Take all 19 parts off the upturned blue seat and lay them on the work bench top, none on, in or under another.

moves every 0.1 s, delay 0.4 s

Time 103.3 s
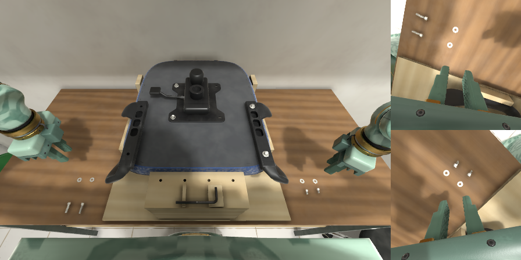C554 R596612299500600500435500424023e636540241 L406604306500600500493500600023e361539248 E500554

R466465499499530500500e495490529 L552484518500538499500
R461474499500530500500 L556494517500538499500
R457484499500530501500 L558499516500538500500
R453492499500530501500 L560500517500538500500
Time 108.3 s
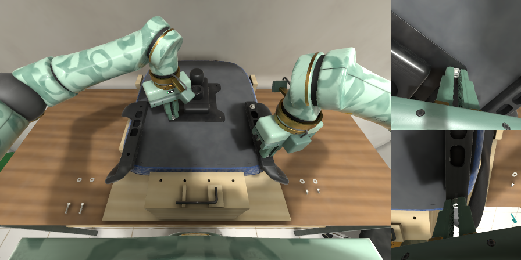C554 R542591297500600501593500536008e611557287 L481596332501600500414500449009e414552306 E500554

R501500498499445500500e501501499 L500499500500445501500
R501500498500445500500 L500499500500446501500
R501500498500449500500 L500499500500450500500
R501500498499469500500 L500499500500469500500
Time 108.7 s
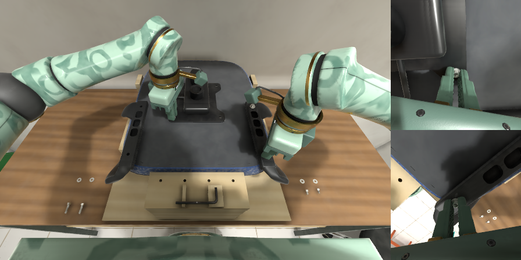C554 R542591297499600500536500593008e611557287 L481596332500600500481500402009e414552306 E500554

L499499500500489500500
hold
R501500498500500499500
hold
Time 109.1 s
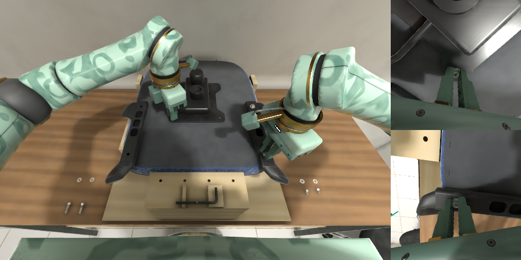C554 R542591297499600500456499590008e610560287 L481596332500600500558500418009e415555305 E500554

hold
R500500499500500500500 L500499499500500500500
hold
hold
